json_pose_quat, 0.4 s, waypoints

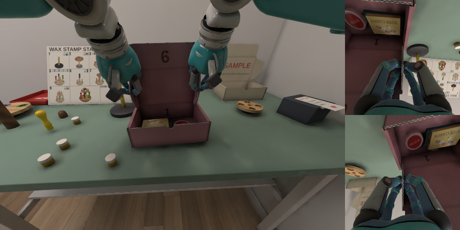R 494 -101 1010, 52 -3 -86, 69 61 40, 0, tips 0 -6 123, 8 0 123, 0 7 123, -7 0 122. L 488 94 1005, 60 2 -80, -64 62 -46, 1, tips 0 6 122, 7 0 122, 0 -8 122, -7 0 123. Base. Head -3 30. Camera 166 -5 1105, 86 -5 -50, -5 -100 0
{"right": {"position": [0.494, -0.101, 1.010], "rotation": [0.247, 0.429, 0.863, 0.107], "gripper": 0.000, "thumb": [0.000, -0.006, 0.123], "index": [0.008, 0.000, 0.123], "middle": [0.000, 0.007, 0.123], "ring": [-0.007, 0.000, 0.122]}, "left": {"position": [0.488, 0.094, 1.005], "rotation": [0.290, -0.417, 0.852, -0.128], "gripper": 0.001, "thumb": [0.000, 0.006, 0.122], "index": [0.007, 0.000, 0.122], "middle": [0.000, -0.008, 0.122], "ring": [-0.007, 0.000, 0.123]}, "base": [0.000, 0.000, 0.000], "head": [-0.054, 0.524]}

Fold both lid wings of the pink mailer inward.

{"right": {"position": [0.471, -0.101, 0.988], "rotation": [0.367, 0.409, 0.819, 0.164], "thumb": [0.000, 0.025, 0.096], "index": [-0.031, -0.001, 0.082], "middle": [0.000, -0.033, 0.080], "ring": [0.031, -0.001, 0.080]}, "left": {"position": [0.468, 0.097, 0.974], "rotation": [0.411, -0.375, 0.812, -0.177], "gripper": 0.000, "thumb": [0.000, -0.023, 0.097], "index": [-0.031, 0.000, 0.082], "middle": [0.000, 0.031, 0.082], "ring": [0.032, 0.000, 0.080]}}
